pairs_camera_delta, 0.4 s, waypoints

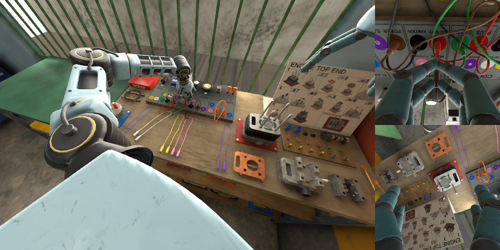R 354 -118 299, 0 59 81, -74 -55 40, 112, tips 19 -66 131, 19 66 131, -19 66 131, -19 -66 131. L -4 -175 745, 10 30 95, -96 -23 18, 0, tips 19 5 131, 19 -7 132, -19 -11 131, -19 8 131. Base. Head 43 54. Camera 1400, 0 -59 -81

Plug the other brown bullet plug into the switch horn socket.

R: position x=+0 y=+0 z=+0 rotation rx=-0.1 ry=+0.0 rz=+0.0 | L: position x=+2 y=+13 z=+20 rotation rx=-2.0 ry=-0.5 rz=+0.4 thumb thumb_x=+0 thumb_y=-6 thumb_z=-2 index index_x=+0 index_y=+10 index_z=-4 middle middle_x=+0 middle_y=+7 middle_z=-3 ring ring_x=+0 ring_y=-8 ring_z=-3 | base forward=+0 left=+0 turn_left=+0.0
